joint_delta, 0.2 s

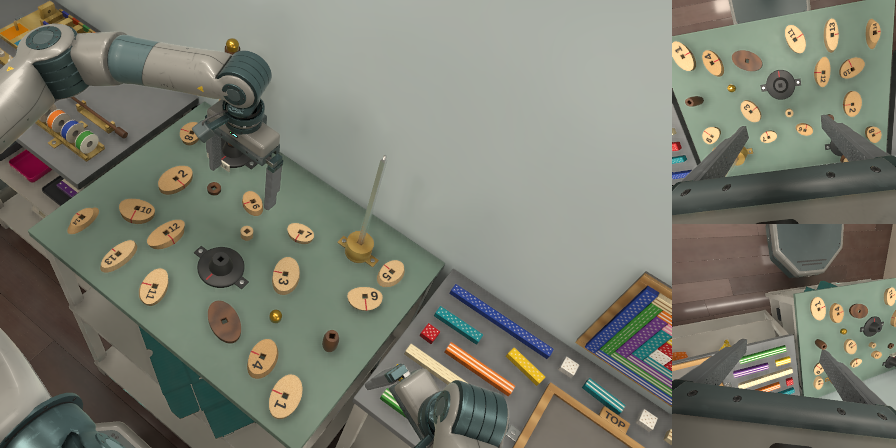R joints 19 100 -9 117 -67 80 -139, 436 -483 238, 15 26 -95, 26 92 29, 128. L joints 95 14 -79 86 -86 102 -108, 625 9 233, 0 0 -100, 0 100 0, 128. Torso joints 661. Base. Camera 51 -503 1199, 52 27 -81, 60 -79 13

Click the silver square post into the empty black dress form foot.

R547452460470499497509500 L500500500500500500500500 B500500500
